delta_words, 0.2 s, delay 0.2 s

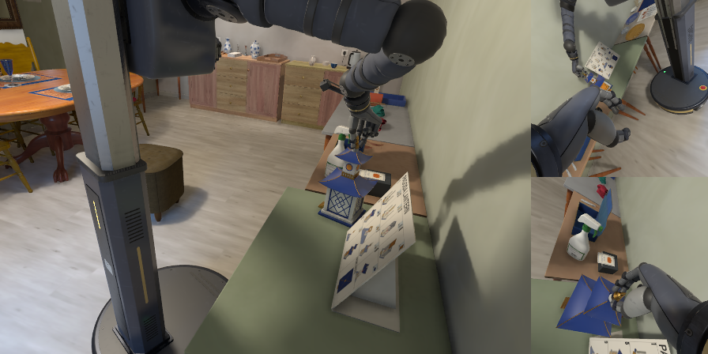R 303 343 908, 0 100 0, 73 0 69, 14, tips 15 32 125, 24 60 125, 6 62 125, -10 40 66, -22 39 59. L -214 205 1270, 3 100 1, -50 1 86, 36, tips 15 -21 124, 24 -72 125, 6 -72 125, -10 -40 66, -22 -39 59. Base. Camera 607, 3 47 88, 100 -6 0

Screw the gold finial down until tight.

R right 1 down 2 away 1 cw 3 close 14t502519493i498490497m499490496r500500495l501501495 L right 0t500500500i500500500m500500500r500500500l500500500 B500500500
